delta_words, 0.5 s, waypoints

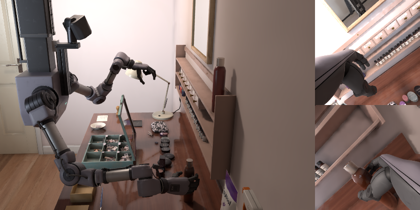R 138 744 1217, 45 17 88, 89 0 -45, 59, tips 15 10 125, 24 83 125, 5 84 125, -14 84 122, -36 84 109. L -57 489 1943, 42 91 0, -91 42 1, 60, tips 15 -9 124, 24 -84 125, 5 -84 125, -11 -40 66, -27 -38 59. Base. Camera 882, 0 32 95, 100 0 0

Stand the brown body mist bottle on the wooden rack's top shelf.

R right 2 away 3 tipaway 0 close 9t500506500i500495500m500494500r500495500l501495500 L right 0 tipaway 0 open 1t500500500i500500500m500500500r500500500l500500500 B500500500
